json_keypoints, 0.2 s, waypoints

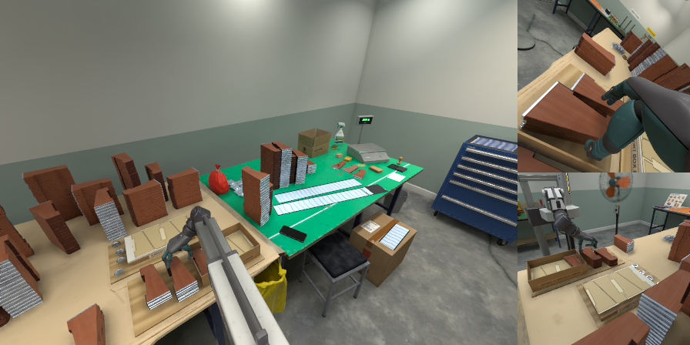R 707 -71 125, 2 9 -100, 22 97 9, 77, tips 15 2 122, 24 94 122, 7 94 123, -9 31 79, -18 32 70. Base. Camera 19 106 904, 63 -62 -48, -70 -71 0
{"arm": {"points": [705.2, -82.5, 244.8, 696.3, -118.1, 120.8, 717.8, -24.5, 129.9], "thumb": [14.7, 2.2, 122.1], "index": [24.1, 93.5, 122.0], "middle": [6.8, 93.8, 123.0], "ring": [-9.0, 31.5, 78.5], "little": [-18.3, 32.1, 70.2]}, "base": [0.0, 0.0, 0.000]}

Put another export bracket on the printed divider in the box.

{"arm": {"points": [720.4, -23.7, 245.1, 710.0, -64.0, 122.6, 731.7, 30.1, 128.0], "thumb": [14.8, 2.0, 122.1], "index": [24.1, 93.7, 121.8], "middle": [6.8, 94.1, 123.0], "ring": [-9.0, 31.3, 77.9], "little": [-18.0, 32.2, 70.4]}}
